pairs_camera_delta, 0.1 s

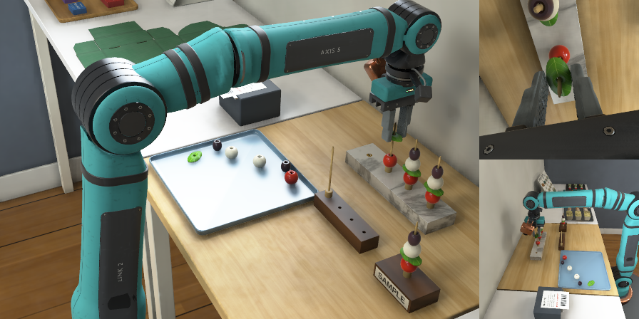R 307 -54 1330, 0 82 57, -90 25 -37, 26. Camera 834, 0 -82 -57

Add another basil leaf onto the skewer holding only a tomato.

position x=+0 y=+28 z=+19 rotation rx=+0.1 ry=+0.0 rz=+0.0 grip=-2
